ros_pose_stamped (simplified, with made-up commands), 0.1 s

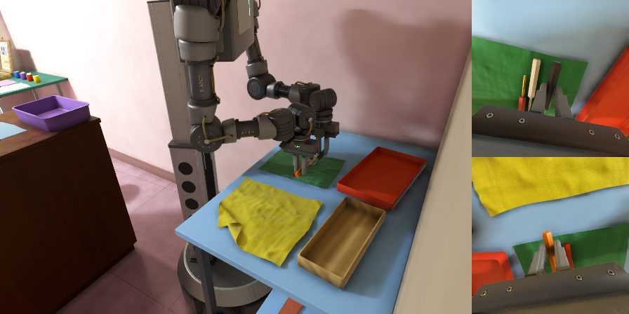R 334 -123 55, 4 1 -100, -93 37 -3, 16. L 414 21 57, 7 -4 -100, 92 -37 8, 16. Base. Camera 339 -1032 623, -22 84 -49, 97 22 -7
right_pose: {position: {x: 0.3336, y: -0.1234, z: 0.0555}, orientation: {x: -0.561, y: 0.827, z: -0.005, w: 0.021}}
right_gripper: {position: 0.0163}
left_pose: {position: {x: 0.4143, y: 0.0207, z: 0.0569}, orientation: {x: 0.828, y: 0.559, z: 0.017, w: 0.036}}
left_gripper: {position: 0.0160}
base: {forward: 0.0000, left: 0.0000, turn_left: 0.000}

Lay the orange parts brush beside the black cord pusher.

right_pose: {position: {x: 0.3337, y: -0.1235, z: 0.0556}, orientation: {x: -0.561, y: 0.827, z: -0.005, w: 0.021}}
right_gripper: {position: 0.0003}
left_pose: {position: {x: 0.4146, y: 0.0208, z: 0.0571}, orientation: {x: 0.828, y: 0.559, z: 0.016, w: 0.037}}
left_gripper: {position: 0.0002}
base: {forward: -0.0001, left: 0.0000, turn_left: 0.000}
